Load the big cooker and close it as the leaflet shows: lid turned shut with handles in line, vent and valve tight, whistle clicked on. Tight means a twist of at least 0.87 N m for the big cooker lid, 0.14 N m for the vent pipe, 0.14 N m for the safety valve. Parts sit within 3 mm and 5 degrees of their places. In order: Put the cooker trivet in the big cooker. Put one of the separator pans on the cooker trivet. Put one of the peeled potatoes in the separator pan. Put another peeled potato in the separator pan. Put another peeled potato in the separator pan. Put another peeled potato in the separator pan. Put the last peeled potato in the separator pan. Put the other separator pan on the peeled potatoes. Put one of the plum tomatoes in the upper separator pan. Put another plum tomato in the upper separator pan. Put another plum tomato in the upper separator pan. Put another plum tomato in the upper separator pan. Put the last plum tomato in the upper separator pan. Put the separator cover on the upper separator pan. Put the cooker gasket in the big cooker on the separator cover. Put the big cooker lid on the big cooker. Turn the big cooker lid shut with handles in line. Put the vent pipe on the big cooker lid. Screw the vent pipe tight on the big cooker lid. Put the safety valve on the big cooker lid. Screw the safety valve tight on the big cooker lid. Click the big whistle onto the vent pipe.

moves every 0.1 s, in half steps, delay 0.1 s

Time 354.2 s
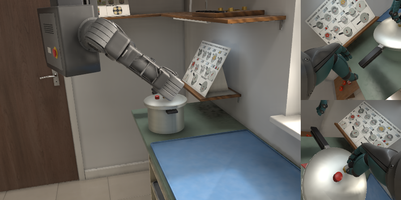C519 R515626650514599509573484567016t514529624i523559625m506561625r490543556e516588540 L492621713500600500400500496060t515491624i521416625m504416625r488415622e380558705

R502500499
R502498499
R500498500
hold
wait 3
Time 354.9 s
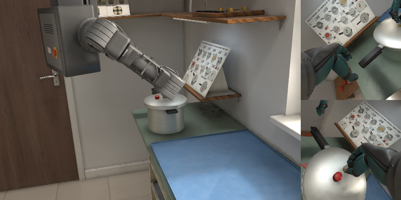C519 R515626649513599508573484567016t514529624i524559625m506561625r490543556e517587540 L492621713500600500400500496060t515491624i521416625m504416625r488415622e380558705

R500496500
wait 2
R501482502
R503468501
R502464499
R504470495
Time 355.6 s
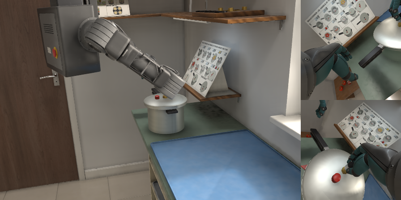C519 R516621649513599509573484567016t514529624i524559625m506562625r490543556e518586541 L492620713500600500400500496060t515491624i521416625m504416625r488415622e380558705

R513480486
R521492477
R517498481
hold
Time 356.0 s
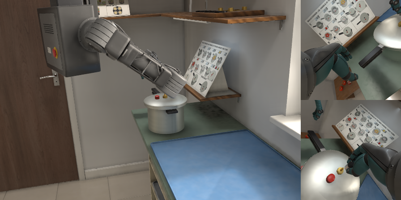C519 R519618646514599509573484567016t514529624i524559625m506562625r490543556e520585537 L492621713500600500400500496060t515491624i521416625m504416625r488415622e380558705

Rt505531488m499484493
R500500500
hold
hold
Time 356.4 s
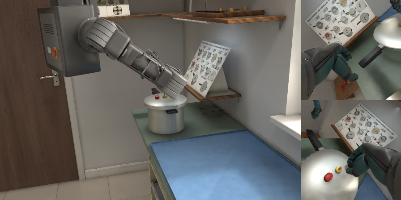C519 R519618646514599509573484567016t515529624i524559625m507561625r490543556e520585537 L492621713500600500400500496060t515491624i521416625m504416625r488415622e380558705

R489504513498500501500
R479508523498500504500
R481510520
R491514508
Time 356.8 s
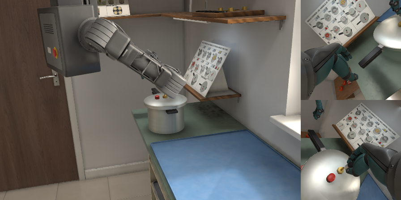C519 R516619649512599508573486567016t515529624i524559625m507561625r490543556e518586541 L492621713500600500400500496060t515491624i521416625m504416625r488415622e380558705

R497518502e498500501
R498522501e499500498
R500522500
R501522497
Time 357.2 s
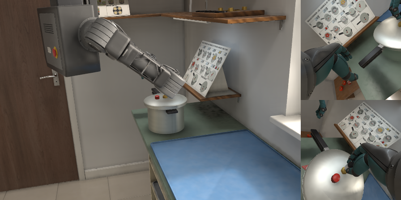C519 R515623649512599508573486567016t515529624i524559625m507561625r490543556e518587541 L492620713500600500400500496060t515491624i521416625m504416625r488415622e380558705

R500514500
hold
hold
hold
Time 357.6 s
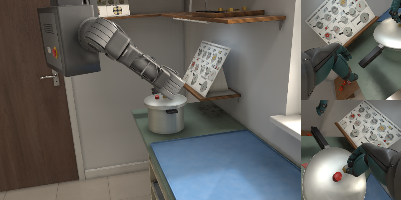C519 R515625649512599508573486567016t515529624i524559625m507561625r490543556e517587540 L492621713500600500400500496060t515491624i521416625m504416625r488415622e380558705

R500504500
R500508500
R500512500
R500514500
hold
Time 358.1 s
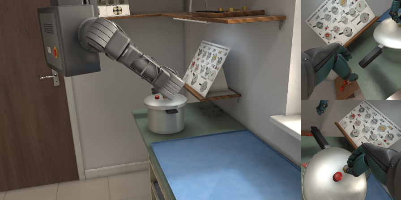C519 R515626649512599508573486567016t515529624i523559625m507561625r490543556e517588540 L492621713500600500400500496060t515491624i521416625m504416625r488415622e380558705

hold
R499508498
R499504498
R500500500
R500496500
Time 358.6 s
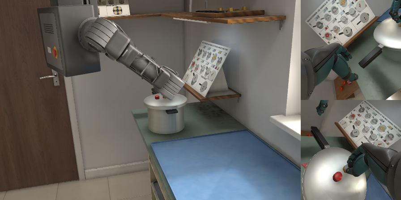C519 R515626649512599508573486567016t515529624i524559625m507561625r490543556e517588540 L492621713500600500400500496060t515491624i521416625m504416625r488415622e380558705

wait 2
Rt503524491i498489496m499488494
Rt501508498i499496499m500496498
Rt500499500i500501500m500501500
Rt500497500i500503500m500503500
Rt500496500i500505500m500505500
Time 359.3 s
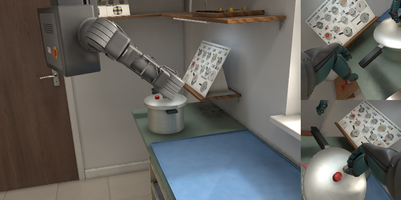C519 R515625649512599508573486567019t515527624i524561626m507563626r490543556e517588540 L492620713500600500400500496060t515491624i521416625m504416625r488415622e380558705

Rt500485499i501518499m500517499r500498504
Rt500476500i500526500m500525500r500499505
Rt500482500i500522500r500499505
Rr500499505
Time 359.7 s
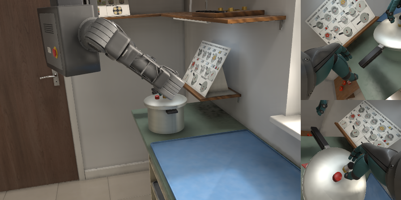C519 R515625649512599508573486567065t515506624i524586626m507587626r490542561e517587540 L492621713500600500400500496060t515491624i521416625m504416625r488415622e380558705

Rr500499505
Rr500499504
hold
hold
hold
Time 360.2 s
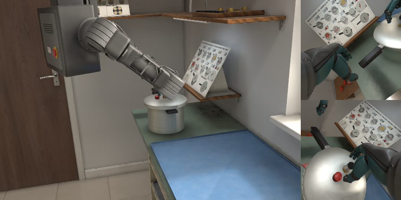C519 R515625649512599508573486567070t515504624i524589626m507590625r490540566e517587540 L492621713500600500400500496060t515491624i521416625m504416625r488415622e380558705

R500496500
R499472498
R499446494
R498434471498500504500e522480485
R493434442497500506500e525480467
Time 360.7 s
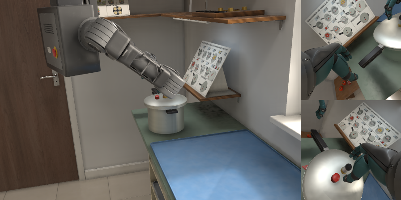C519 R515618648512599508573486567070t515504624i524589626m507590625r490540566e519585539 L492620713500600500400500496060t515491624i521416625m504416625r488415622e380558705

R489440419495500507500e523484448
R485448408492500509500e520486438
R484452403493500511500
R485454405493500511500
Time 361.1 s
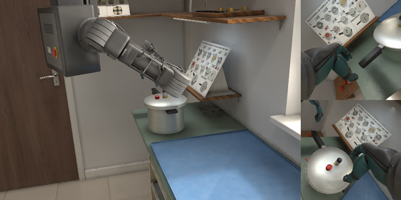C519 R512605631506600504574493567070t515504624i524589626m507590625r490540566e524582526 L492620713500600500400500496060t515491624i521416625m504416625r488415622e380558705

R488464422493500508500
R492474445494500506500
R495486471
hold
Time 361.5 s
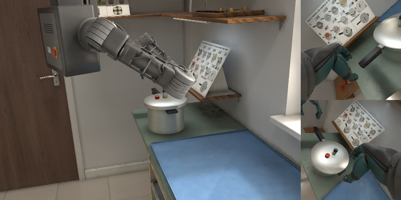C519 R510598615501600500574499567070t515504624i524589626m507590625r490540566e525580518 L492621713500600500400500496060t515491624i521416625m504416625r488415622e380558705

hold
hold
hold
hold
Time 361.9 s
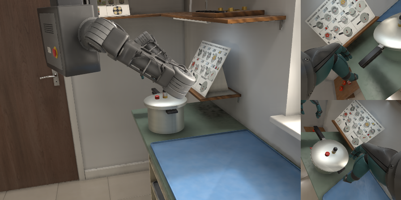C519 R510598615500600500574500567070t515504624i524589626m507590625r490540566e525580518 L492621713500600500400500496060t515491624i521416625m504416625r488415622e380558705

hold
hold
hold
hold
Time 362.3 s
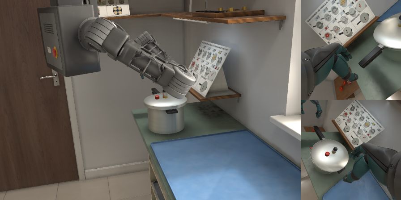C519 R510598615500600500574500567070t515504624i524589626m507590625r490540566e525580518 L492621713500600500400500496060t515491624i521416625m504416625r488415622e380558705

hold
hold
hold
hold
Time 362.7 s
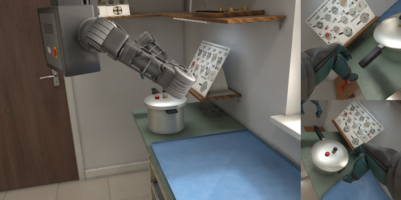C519 R510598615500600500574500567070t515504624i524589626m507590625r490540566e525580518 L492621713500600500400500496060t515491624i521416625m504416625r488415622e380558705

done
